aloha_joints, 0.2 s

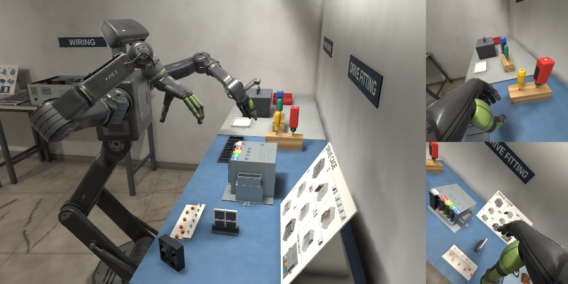R joints 58 102 -15 128 103 -88 34, 310 -368 379, 0 0 -100, 100 0 0, 96, tips 15 -12 123, 21 106 124, 4 106 125, -13 107 122, -28 104 102. L joints 106 27 -114 92 -114 97 -19, 586 221 205, 45 1 -89, -1 -100 -1, 33, tips 15 -23 124, 21 -70 125, 4 -71 125, -13 -71 122, -27 -73 109. Torso joints 421. Base. Camera 457 -1319 676, -5 93 -37, 100 4 -3
[1.852, 0.476, -1.996, 1.599, -1.998, 1.689, -0.325, 0.34, 0.015, -0.023, 0.124, 0.021, -0.070, 0.125, 0.004, -0.071, 0.125, -0.013, -0.071, 0.122, -0.027, -0.073, 0.109, 1.012, 1.775, -0.260, 2.238, 1.791, -1.540, 0.601, 1.00, 0.015, -0.012, 0.123, 0.021, 0.106, 0.124, 0.004, 0.106, 0.125, -0.013, 0.107, 0.122, -0.028, 0.104, 0.102, 0.421, 0.000, 0.000, 0.000]

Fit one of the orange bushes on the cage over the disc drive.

[1.852, 0.476, -1.996, 1.599, -1.998, 1.689, -0.325, 0.35, 0.015, -0.022, 0.125, 0.021, -0.070, 0.125, 0.004, -0.071, 0.125, -0.013, -0.071, 0.122, -0.028, -0.072, 0.109, 1.011, 1.775, -0.260, 2.238, 1.791, -1.540, 0.601, 0.94, 0.015, -0.012, 0.123, 0.018, 0.106, 0.124, 0.004, 0.072, 0.118, -0.013, 0.083, 0.121, -0.027, 0.092, 0.107, 0.421, 0.000, 0.000, 0.000]
